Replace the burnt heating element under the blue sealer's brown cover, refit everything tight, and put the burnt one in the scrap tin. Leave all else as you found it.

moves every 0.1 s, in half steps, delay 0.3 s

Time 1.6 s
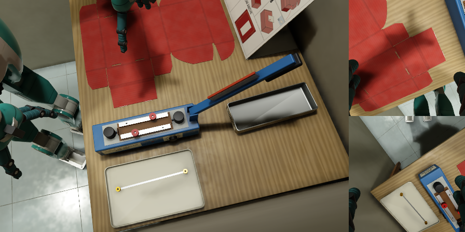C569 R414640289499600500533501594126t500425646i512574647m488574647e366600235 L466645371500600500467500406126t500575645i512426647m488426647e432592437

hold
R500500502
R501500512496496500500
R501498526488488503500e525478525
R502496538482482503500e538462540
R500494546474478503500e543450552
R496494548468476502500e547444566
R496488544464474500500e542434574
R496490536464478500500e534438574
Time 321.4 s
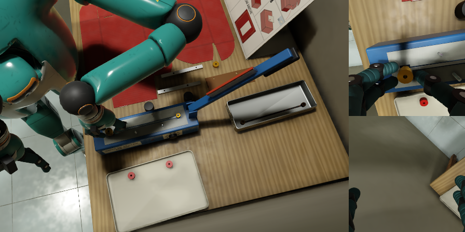C569 R410635264476587458552548570126t500425646i512574647m488574647e361575249 L444683309500600500599500513022t500520645i512481646m488481646e499630358

L500500500t500496500i500504500m500505500
L500500502500500500500t500501500i500504500m500502500
Lt500499500i500499500
L500502500500508500500t500495498i500502499m500504498
L502502500500544500500t500491497i500505498m500507497
L500500498500586500500
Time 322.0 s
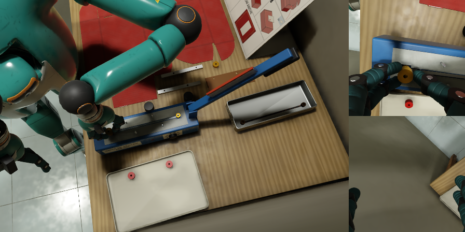C569 R410635264476587458552548570126t500425646i512574647m488574647e361575249 L443683309500600500594500533014t500517646i512485647m488486647e499631358

L500500498502604500500t500494498
L500500498502608500500e504478494
L500500498500610500500t500493498
L498500498500610500500t500493497
L498500498500608500500t500492497m500507498
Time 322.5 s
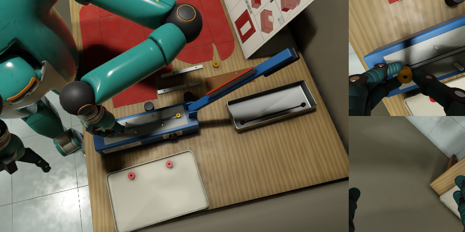C569 R410635264476587458552548570126t500425646i512574647m488574647e361575249 L444684308500600500593500462012t500515645i512486646m488487646e500628358

L498500498500608500500i500505498
L498500500500608500500t500491497i500506498
L498500500500608498500m500508497
L498500500500610498500e502482496
L496500500500610500500t500491496
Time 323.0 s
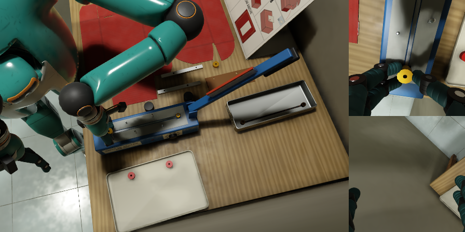C569 R410635264476587458552548570126t500425646i512574647m488574647e361575249 L443684308500600500517500401011t500514645i512486646m488487647e500625357

L498500500500608500500i500507498
L498500500500608500500
L498500502500608500500
L498500502500610500500
L498500502500610500500e502484498
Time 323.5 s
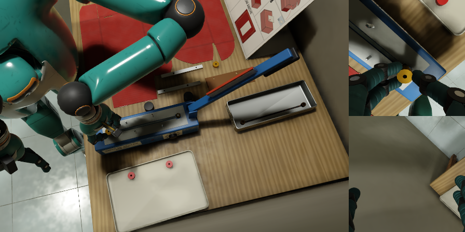C569 R410635264476587458552548570126t500425646i512574647m488574647e361575249 L443684308500600500432500426011t500514645i512486646m488487647e500622356

L500500502500608500500
L500500502500608500500
L500500502500608500500
L500500502500608500500
L500500502500610498500
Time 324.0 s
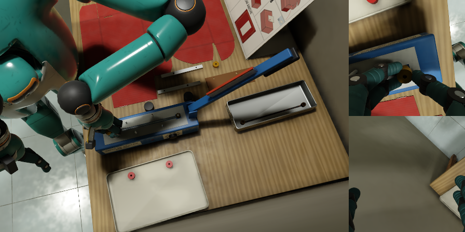C569 R410635264476587458552548570126t500425646i512574647m488574647e361575249 L442684309500600500404500528011t500514645i512486646m488487647e501618356

L500500500500610498500e500484498
L502500500502610500500
L502500500502608500500
L502500500500608500500
L502500500500608500500
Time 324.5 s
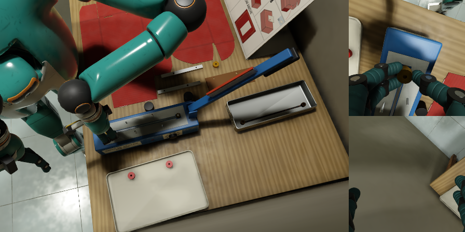C569 R410635264476587458552548570126t500425646i512574647m488574647e361575249 L443684309500600500473500596011t500514645i512486646m488487647e501615356

L500500500500602500500t500493498i500505498m500506498
L500500500500568500500t500498499i500502499m500502499
L500500500500520500500t500501500i500499500m500499500
L498500500500462500500t500502500i500498500m500498500e500496496
L498500500500416500500t500503500i500497500m500497500
